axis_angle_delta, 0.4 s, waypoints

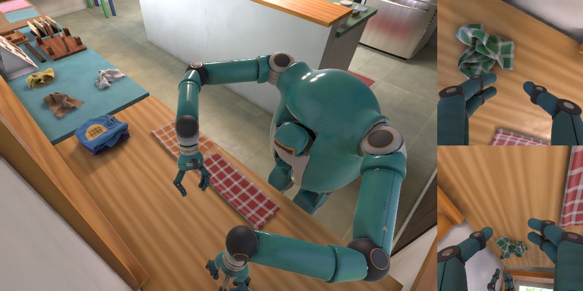R 514 -37 985, 16 35 -93, -99 -1 -17, 52, tips 0 -35 145, 12 34 146, -12 34 146. L 562 267 963, 16 0 -99, 56 -82 9, 40, tips 0 29 145, 12 -28 146, -12 -28 146. Base. Camera 677 438 1761, -33 -58 -74, -87 49 0

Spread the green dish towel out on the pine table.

right position: -0.8 -0.2 0.4; rotation: 0.60 0.30 0.75 4.3; gripper: 4.9; thumb: 0.0 0.0 0.0; index: 0.0 -0.2 0.0; middle: 0.0 -0.2 0.0
left position: 0.5 -0.3 -0.6; rotation: 0.24 0.06 -0.97 17.6; gripper: 3.9; thumb: 0.0 -0.2 0.0; index: 0.0 0.0 0.0; middle: 0.0 0.0 0.0
base: 0.0 0.0 0.0
